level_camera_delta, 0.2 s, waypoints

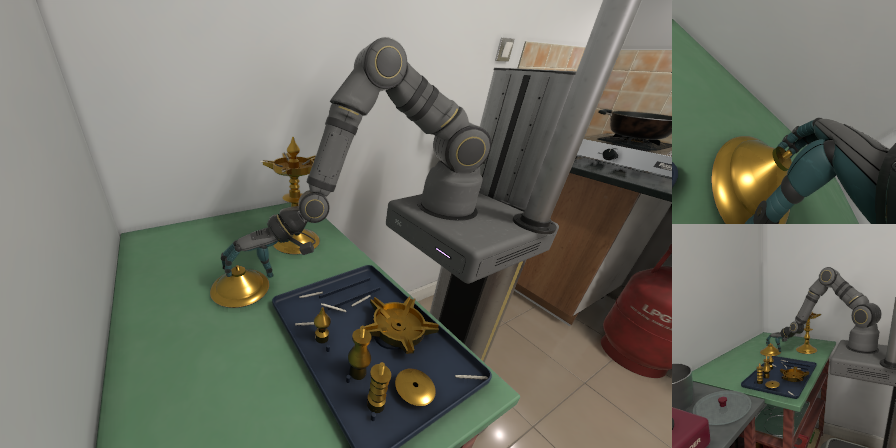R -192 422 539, -33 94 -10, -90 -35 -28, 75, tips 12 -23 97, 18 65 105, 3 64 105. Base. Camera 467, 2 48 88, 100 -4 0

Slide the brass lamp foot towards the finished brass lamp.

R510500504500500500485t500500500i500492499m501494498 B500500500
